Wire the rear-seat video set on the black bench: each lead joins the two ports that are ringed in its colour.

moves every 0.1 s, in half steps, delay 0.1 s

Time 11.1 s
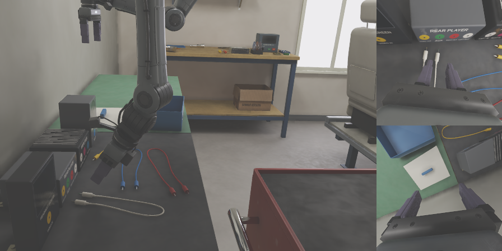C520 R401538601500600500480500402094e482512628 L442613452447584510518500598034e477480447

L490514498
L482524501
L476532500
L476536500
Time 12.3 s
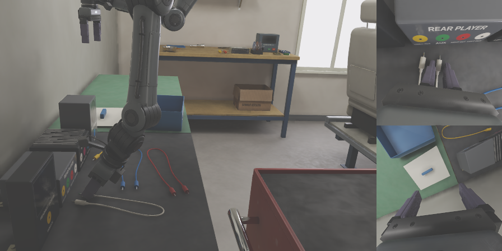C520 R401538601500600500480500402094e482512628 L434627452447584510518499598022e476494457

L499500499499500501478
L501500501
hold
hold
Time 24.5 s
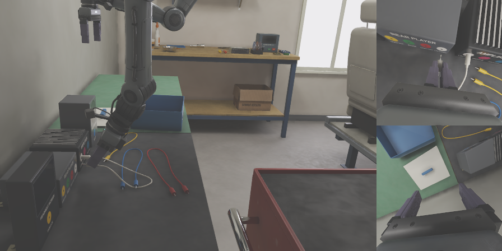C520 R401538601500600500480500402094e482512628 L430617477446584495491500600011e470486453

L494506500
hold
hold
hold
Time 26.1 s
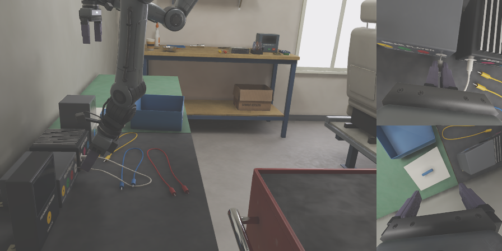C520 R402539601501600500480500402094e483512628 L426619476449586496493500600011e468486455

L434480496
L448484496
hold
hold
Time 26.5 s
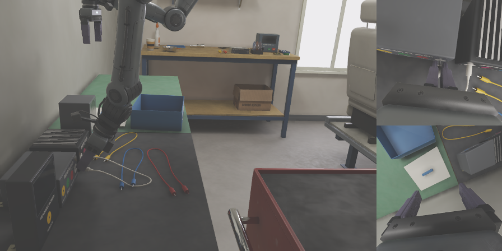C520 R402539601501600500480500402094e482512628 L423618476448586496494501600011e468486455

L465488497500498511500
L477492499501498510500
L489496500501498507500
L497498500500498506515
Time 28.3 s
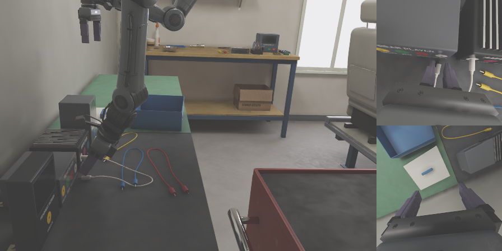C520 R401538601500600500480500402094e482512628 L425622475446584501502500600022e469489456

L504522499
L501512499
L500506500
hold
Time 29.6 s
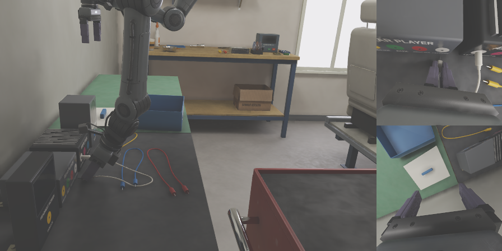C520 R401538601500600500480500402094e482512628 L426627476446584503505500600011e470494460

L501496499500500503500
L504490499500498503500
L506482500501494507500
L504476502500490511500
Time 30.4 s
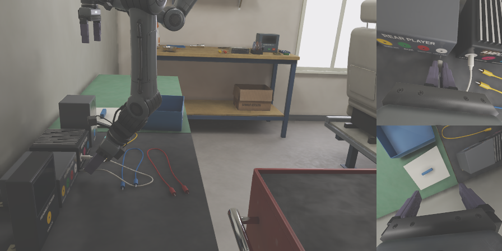C520 R401538601500600500480500402094e482512628 L428620476437577496495500600011e473493457

hold
hold
L500500500499500501500
hold
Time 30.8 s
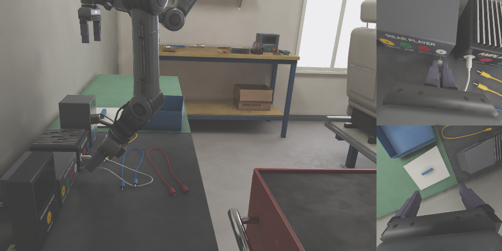C520 R401538601500600500480500402094e482512628 L428619476435576495493500600011e473493457

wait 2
L497500500
L492498500
L486498499e489494502
L485498498
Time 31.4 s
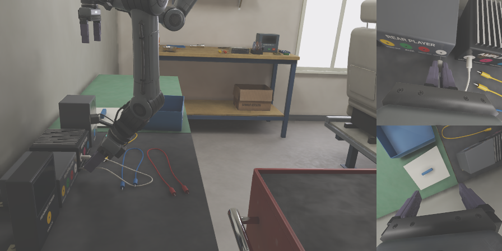C520 R401538601500600500480500402094e482512628 L427619476435575495493500600011e473493457

L485500498
L490500498
hold
hold
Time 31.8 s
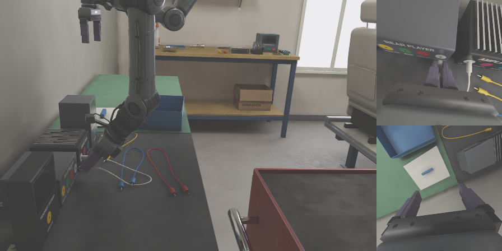C520 R401538601500600500480500402094e482512628 L425619476435576495493500600011e472493458

L490498498
L485496498
L477494499
L470492497500500503500
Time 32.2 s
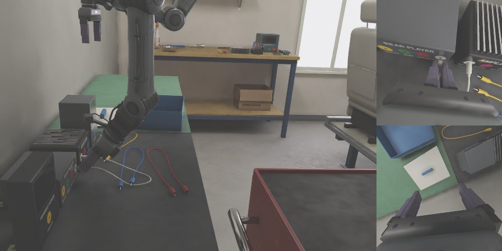C520 R401538601500600500480500402094e482512628 L424619476435576495493500600011e471492458

L465490497500500506500
L459488497500498508500
L459486497
L455486495
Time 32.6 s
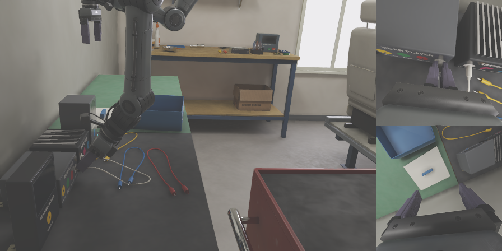C520 R402539601500600500480500402094e482512628 L422619476436577495493501600011e470492458

hold
L453486497
hold
hold
L466490496
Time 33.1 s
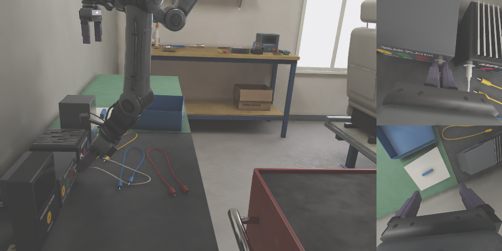C520 R402539601501600500480500402094e482512628 L422619476437577495493501600011e470491458

L479494498501498507500
L492496500
L500500500500500503515
L503500500
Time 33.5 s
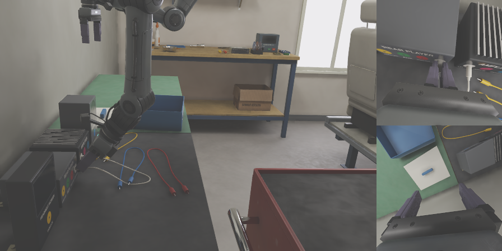C520 R401538601500600500480500402094e482512628 L422619476436576495492500600011e471492458

hold
hold
hold
hold
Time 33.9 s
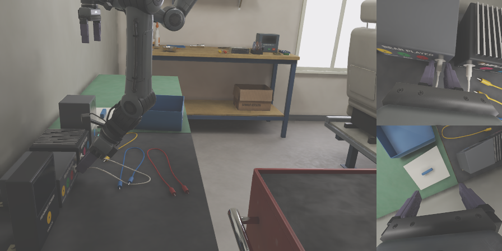C520 R401538601500600500480500402094e482512628 L422619476435576495493500600026e471492458

hold
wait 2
L504494502500496500500
L510484502500494500500
L517472501500488500500
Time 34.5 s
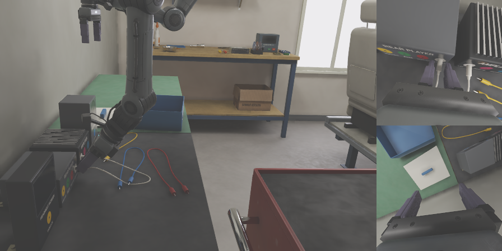C520 R401538601500600500480500402094e482512628 L423618476435576494492500600026e471492458

L521464505500482500500
L522464512500476500500
L520470522501470499503
L517482533502466496500
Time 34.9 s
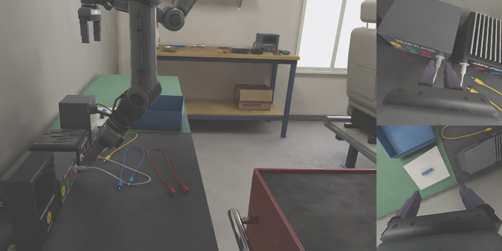C520 R401538601500600500480500402094e482512628 L427611477437576486479500598026e473488454

L511494542502466493500
L508502547503466494500
L507502546503464494500
L507502546503464494500
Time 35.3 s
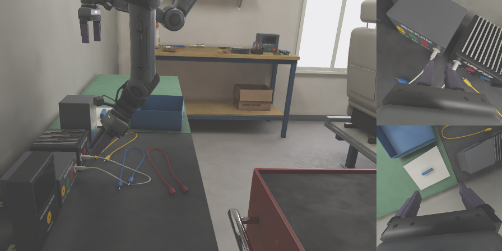C520 R401538601500600500480500402094e482512628 L430609486445579472454500589029e472490455

L505502547503466494500
L506504548505466493500
L506504548506464495504
L507504546504464496500
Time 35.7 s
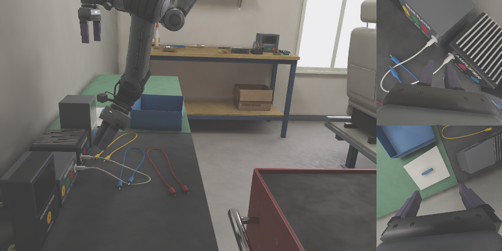C520 R401538601500600500480500402094e482512628 L431610496458582461432500574029e475498460

L507504546504464496500
L507506546506466495500
L507510546507466496500
L507514546506464497500
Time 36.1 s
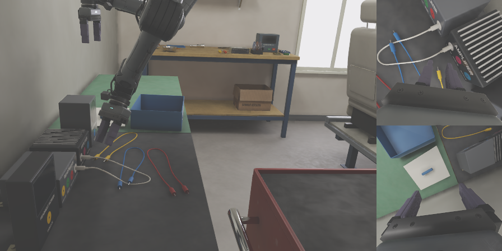C520 R401538601500600500480500402094e482512628 L433611506472585455415500553033e484509469

L507516546506466497500
L505516541506468497500
L504514534504474499500
L505512526503482500500
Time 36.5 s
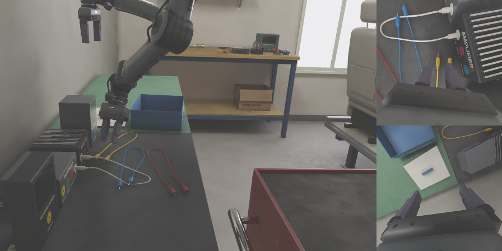C520 R401538601500600500480500402094e482512628 L434614516486587454404500529033e489518481

L502506517503488500500
hold
L499502501500498500500
hold
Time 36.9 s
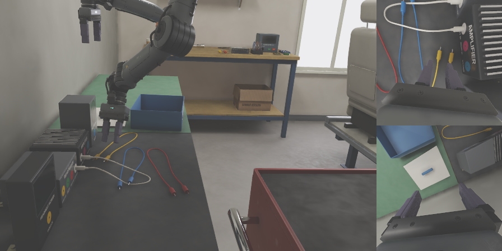C520 R401538601500600500480500402094e482512628 L435616520491588454402500519033e490520486

L500500500
L501500499500502500489
L499506493
L498514486
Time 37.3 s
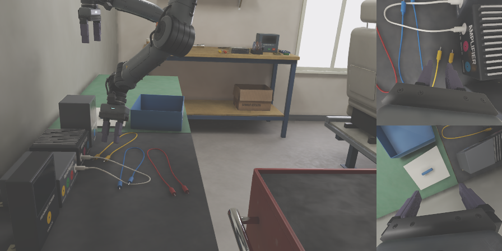C520 R401538601500600500480500402094e482512628 L435616520491588454402500519033e490520487

L494526476
L494534470500502500500
L495536474
L497532481
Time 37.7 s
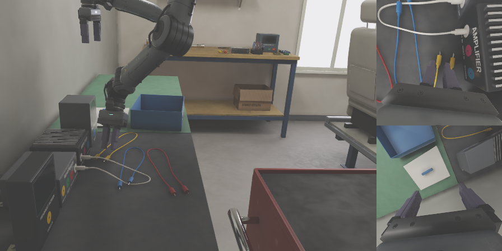C520 R401538601500600500480500402094e482512628 L434621515491588454402500520022e489520486

L498524491
L499514496
L500506497
hold
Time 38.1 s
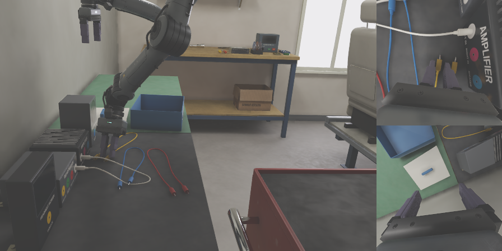C520 R401538601500600500480500402094e482512628 L434627512491588454402500520022e487520488

hold
L500500500500500500478
hold
hold
hold
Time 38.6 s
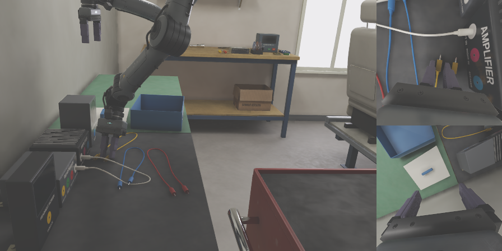C520 R401538601500600500480500402094e482512628 L434627512491588454402500520020e487520488

hold
hold
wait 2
L500494500500504500500
L499484499500508500500
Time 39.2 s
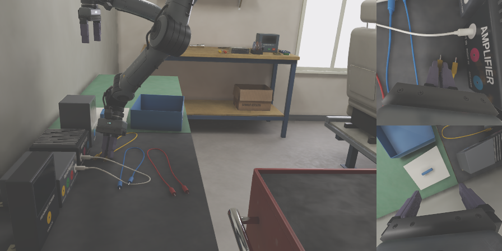C520 R401538601500600500480500402094e482512628 L434627512491588454402500521011e487520488

L500470492500512500500
L501456483500516500500
L503444465500520500500
L504440451500520500500
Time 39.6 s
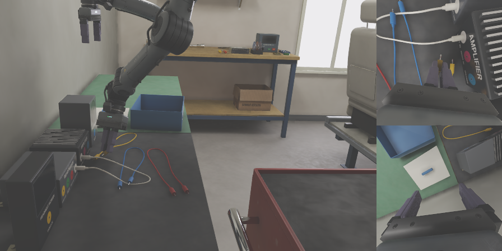C520 R401538601500600500480500402094e482512628 L434619510485588455405500531011e489517481

L504450434500522500500
L505462422500524500500
L505478411500526500500
L507494407500526500500
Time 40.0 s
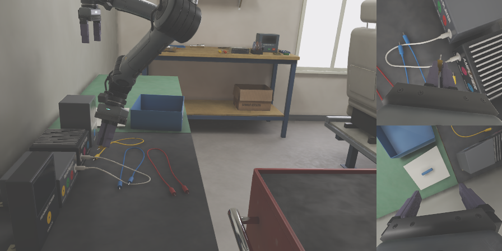C520 R401538601500600500480500402094e482512628 L435609494478588459412500547011e493507464

L507502404500528500500
L508502403500528500500
L507504401500528500500
L507504401500528500500
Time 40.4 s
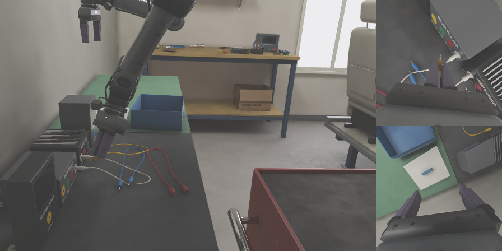C520 R401538601500600500480500402094e482512628 L436609473470588464424500565011e491493450

L507504404500528500500
L508504403500530500500
L508504403500530500500
L507502401500528500500
